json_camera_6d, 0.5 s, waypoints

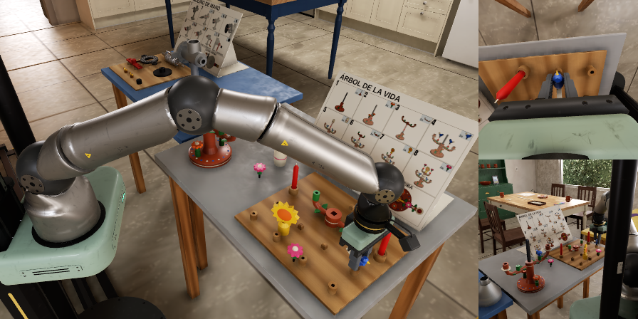R 262 222 794, 1 80 60, -80 37 -48, 21. Base. Camera 1514, -1 -80 -60
{"arm": {"position": [0.262, 0.222, 0.794], "rotation": [0.604, 0.475, -0.640, -0.797, 0.370, -0.478], "gripper": 0.021}, "base": [0.000, 0.000, 0.000]}

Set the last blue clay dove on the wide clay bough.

{"arm": {"position": [0.201, 0.162, 0.774], "rotation": [0.604, 0.476, -0.640, -0.797, 0.369, -0.478], "gripper": 0.016}, "base": [0.000, 0.000, 0.000]}
